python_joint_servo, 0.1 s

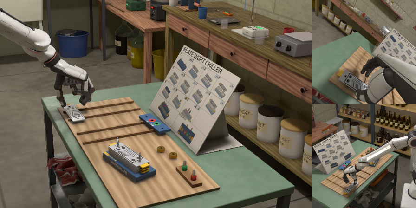R joints -13 8 115 -49 36 53, 630 79 76, -1 -1 -100, 94 -33 -1, 57, tips 21 27 176, 34 105 178, 9 106 177, -14 57 94, -30 56 85. Torso joints 459. Base. Camera -363 -1322 806, 66 63 -40, 70 -72 3
arm.servo_j([-0.233, 0.143, 2.016, -0.855, 0.626, 0.929])
arm.gripper.move(0.057)
arm.move_thumb(0.021, 0.027, 0.176)
arm.move_index(0.034, 0.105, 0.178)
arm.move_middle(0.009, 0.106, 0.177)
arm.move_ring(-0.014, 0.057, 0.094)
arm.move_little(-0.030, 0.056, 0.085)
torso.move(0.459)
base.move(0.000, 0.000, 0.000)

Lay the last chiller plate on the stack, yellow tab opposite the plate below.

arm.servo_j([-0.233, 0.155, 2.027, -0.870, 0.601, 0.967])
arm.move_index(0.034, 0.106, 0.178)
arm.move_ring(-0.014, 0.057, 0.093)
arm.move_little(-0.030, 0.056, 0.084)
